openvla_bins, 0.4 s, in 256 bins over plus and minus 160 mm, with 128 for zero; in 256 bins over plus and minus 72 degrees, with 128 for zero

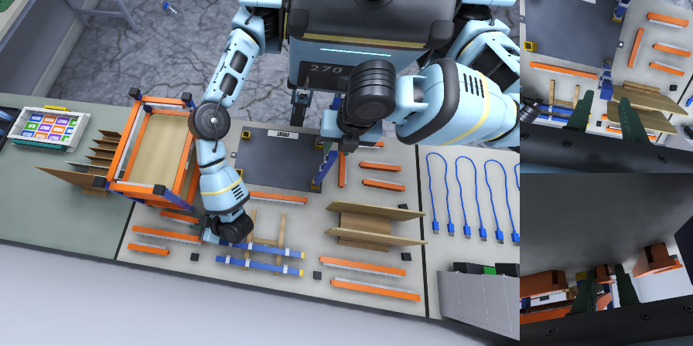R -224 169 821, -77 4 63, -22 92 -33, 25. L 184 -58 567, 5 33 94, 99 13 -10, 37. Base. Camera 834, -5 -34 -94

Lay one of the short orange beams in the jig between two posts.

128 128 128 128 128 128 1 128 128 128 128 128 128 147 128 128 128
